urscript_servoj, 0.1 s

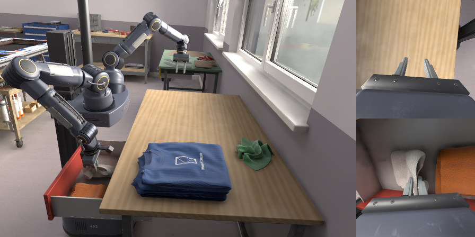R joints -56 -58 -129 123 -83 41 -13, 101 -409 724, 1 28 -96, -2 -96 -28, 12. L joints -7 43 -60 74 40 87 -141, 488 375 1011, -1 -42 -91, -100 2 0, 43. Torso joints 540. Base. Camera 425 -1348 1421, 4 91 -41, 100 -1 7
servoj([-0.9687, -1.0205, -2.2459, 2.1436, -1.4434, 0.7231, -0.2325]) # right
rq_move(227) # right
servoj([-0.1198, 0.7570, -1.0485, 1.2849, 0.6907, 1.5149, -2.4678]) # left
rq_move(155) # left
set_torso([0.540])
set_base([0.000, 0.000, 0.0000])

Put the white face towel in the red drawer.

servoj([-0.9719, -1.0770, -2.2520, 2.1188, -1.5692, 0.7327, -0.1587]) # right
rq_move(238) # right
servoj([-0.1200, 0.7568, -1.0485, 1.2856, 0.6910, 1.5137, -2.4685]) # left
set_base([0.000, 0.000, -0.0001])
